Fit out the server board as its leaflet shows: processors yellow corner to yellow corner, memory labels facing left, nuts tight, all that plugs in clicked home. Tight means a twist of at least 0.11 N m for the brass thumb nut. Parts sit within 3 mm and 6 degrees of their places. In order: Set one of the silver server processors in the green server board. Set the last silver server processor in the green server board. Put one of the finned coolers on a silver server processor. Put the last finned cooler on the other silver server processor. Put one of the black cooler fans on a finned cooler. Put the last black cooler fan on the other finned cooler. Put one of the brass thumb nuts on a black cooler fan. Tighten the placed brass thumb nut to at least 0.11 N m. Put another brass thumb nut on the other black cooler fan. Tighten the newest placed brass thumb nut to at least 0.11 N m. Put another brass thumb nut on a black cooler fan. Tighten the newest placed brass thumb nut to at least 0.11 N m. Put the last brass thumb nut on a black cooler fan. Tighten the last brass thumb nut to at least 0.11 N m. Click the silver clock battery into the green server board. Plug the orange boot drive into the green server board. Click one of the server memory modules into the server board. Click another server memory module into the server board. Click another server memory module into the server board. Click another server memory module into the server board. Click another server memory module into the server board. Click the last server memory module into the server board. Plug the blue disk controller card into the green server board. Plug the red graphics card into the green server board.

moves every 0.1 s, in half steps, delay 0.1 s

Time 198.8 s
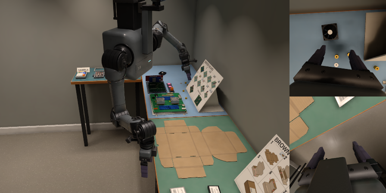C527 R498703469500600500479500402094e461679546 L600711768533594505491508401075e525593739

L565526532490464483500e547538486
L546518519491476489500e538532489
L525508511496488493500
hold
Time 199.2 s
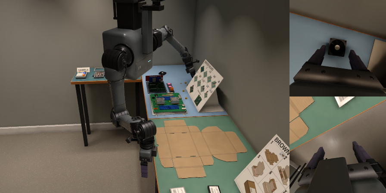C527 R498703469500600499479500402094e461679546 L612716775542591506515500401075e536601737

L500502500
hold
hold
L507502505e531482489
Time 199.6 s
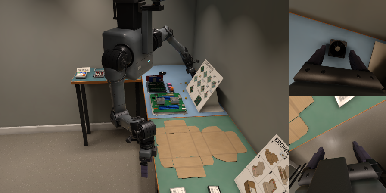C527 R498703469500600500479500402094e461679546 L612716775542590507515500401075e536602736

L509512504e559482482
L510520497
L509520499
L508522502
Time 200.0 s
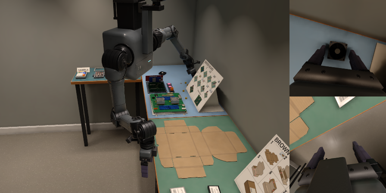C527 R498703469500600500479500402094e461679546 L615719775542590507515500401075e545600733

L506518499500502500500
hold
hold
L499500503500500500479
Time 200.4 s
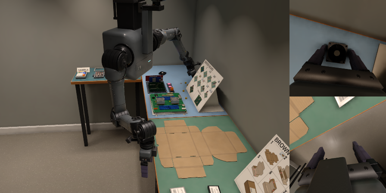C527 R498703469500600500479500402094e461679546 L616722775542590506515500401075e552602730

hold
hold
hold
hold
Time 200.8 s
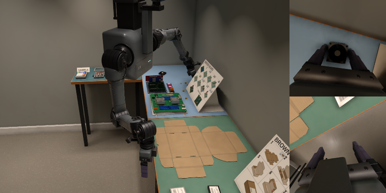C527 R498703469500600500479500402094e461679546 L616722775542590506514500401074e552603730

hold
hold
hold
L500468500
Re502500499 L495436496e427454538
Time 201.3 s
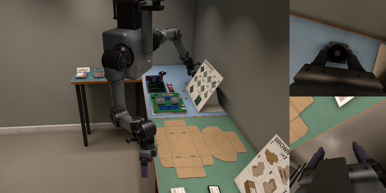C527 R498703469500600500479500402094e461679546 L616722775542590506514500401059e552603730

L481422483498498508500e422444534
L468418470497500515500e428440524
L460426452497502518500
L449434444497500523500
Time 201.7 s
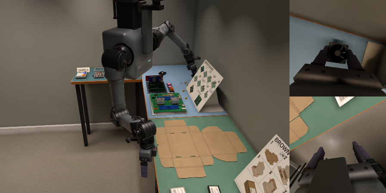C527 R498703469500600500479500402094e461678546 L611704770536593506515500401059e533588738

L445438442495500524500
L443440443495500524500
L443440443495500524500
L443440443496500525500
